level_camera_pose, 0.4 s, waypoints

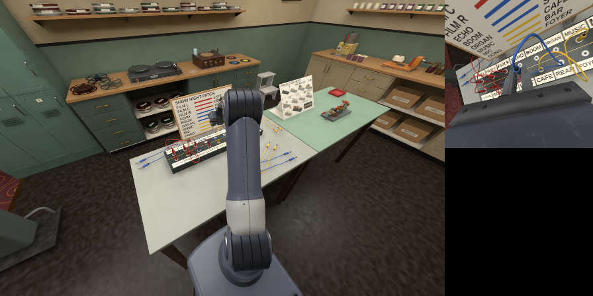R -54 535 742, -37 82 43, 89 18 42, 12. Base. Head -31 45. Camera 762, 0 71 71, 100 0 0
R486634435463582543589518542012 B500500500 E500500

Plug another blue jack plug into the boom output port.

R488649450466577554585501552000
